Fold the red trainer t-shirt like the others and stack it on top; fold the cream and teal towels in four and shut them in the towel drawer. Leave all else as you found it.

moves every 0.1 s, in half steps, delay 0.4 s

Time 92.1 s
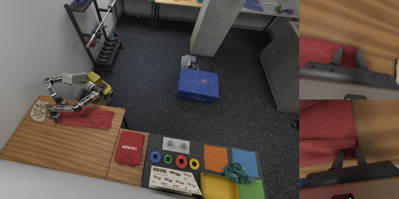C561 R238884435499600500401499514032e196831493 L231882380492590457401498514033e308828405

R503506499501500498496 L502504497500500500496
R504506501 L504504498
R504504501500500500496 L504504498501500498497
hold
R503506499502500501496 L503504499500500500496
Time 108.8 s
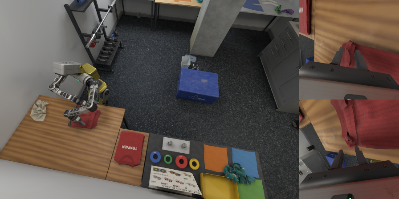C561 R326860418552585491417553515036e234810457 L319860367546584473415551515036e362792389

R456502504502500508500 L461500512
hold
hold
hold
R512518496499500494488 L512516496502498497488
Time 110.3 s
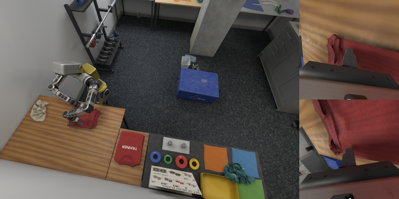C561 R319874417556582490419557514000e229820462 L313874369546586478415550515000e354798388

R541506494497500483500 L539506495
R544500491496500481500 L545502494
R546500492496500481500 L546502492
R544500491496500481500 L544502491
R546500492496500481500 L544500491501500498500
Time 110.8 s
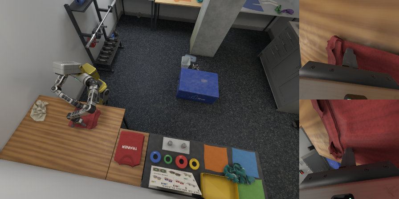C561 R327879415561579489423562513000e234826461 L321879368546586478414550515000e361800389

R546500492 L543500493499500494500
R549500492501500496500 L543500493499500490500
R551500493 L541500494499500487500
R549502492 L542500492499500487500
R547502491 L543500493499500487500
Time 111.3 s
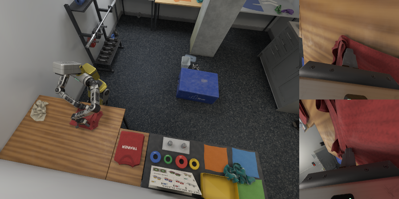C561 R338879413572568487433573511000e239832462 L333880366547586478415550515000e369800390

R544498491 L538498494498500489500
R527482496 L522480496497500493500
R506464499 L508462498e511478505
R494454501 L500454500
R489456502499500502510 L496454502500500500510
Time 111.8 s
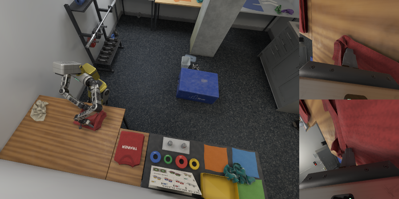C561 R352879411573567488434574511000e254833459 L345880364556579476421560514000e375800391

R472468505501500506507 L478466504501500503507
R454480508501500510510 L456480509499500504500
R443486510502500511500 L444486511498500506505
R444486511504500512504 L444488511500502507510
R446486512503500514500e461462500 L444488511499502509500
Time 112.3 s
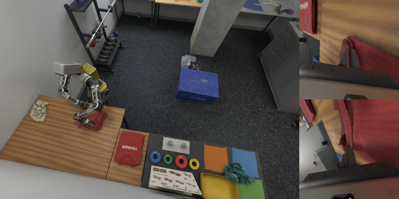C561 R352870411572568488433573511010e252828457 L345870364557579476422561514006e377796393

R444488511503500514504e462464503 L444488511499500509504
R443488513503500514500 L444486511500500507500
R444486511503500514505 L446486509500502507505
R444486511503500514500 L447486510499502509500
R444488511504500512504 L447486510499502509504
